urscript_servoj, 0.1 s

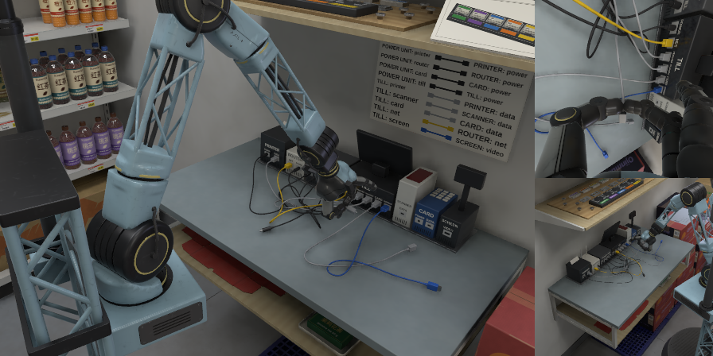R joints -23 20 -24 128 75 13 -82, 690 36 112, 50 9 -86, 84 19 51, 0, tips 0 -13 157, 30 95 176, 0 8 160, -30 97 176. Torso joints 456. Base. Camera -126 -818 851, 47 73 -49, 85 -53 2
servoj([-0.3930, 0.3436, -0.4221, 2.2295, 1.3165, 0.2193, -1.4357])
rq_move(255)
set_thumb([0.000, -0.013, 0.157])
set_index([0.030, 0.095, 0.176])
set_middle([0.000, 0.008, 0.160])
set_ring([-0.030, 0.097, 0.176])
set_torso([0.456])
set_base([0.000, 0.000, 0.0000])

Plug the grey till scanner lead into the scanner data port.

servoj([-0.2617, 0.3492, -0.3591, 2.1906, 1.3581, 0.3718, -1.6966])
set_thumb([0.000, -0.003, 0.152])
set_middle([0.000, -0.008, 0.149])
set_base([0.000, 0.000, -0.0001])
